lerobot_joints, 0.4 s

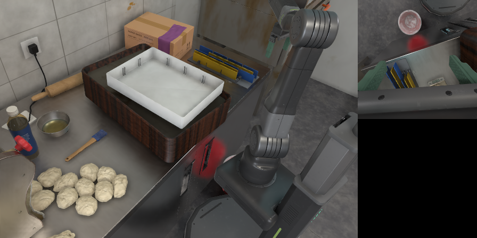R joints 40 11 80 0 89 -40, 320 -299 1138, 0 0 -100, 0 100 0, 110. Torso joints 403. Base. Camera -266 757 1766, 53 -48 -69, -61 -79 8
{"j1.pos": 39.5, "j2.pos": 10.8, "j3.pos": 79.7, "j4.pos": 0.0, "j5.pos": 89.5, "j6.pos": -39.5, "grip.pos": 100, "t1.pos": 402.6, "forward.pos": 0.0, "left.pos": 0.0, "turn_left.pos": 0.0}

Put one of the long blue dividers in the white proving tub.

{"j1.pos": 38.7, "j2.pos": 14.4, "j3.pos": 75.6, "j4.pos": 2.3, "j5.pos": 87.9, "j6.pos": -40.5, "grip.pos": 85, "t1.pos": 402.6, "forward.pos": 0.0, "left.pos": -0.1, "turn_left.pos": 0.0}
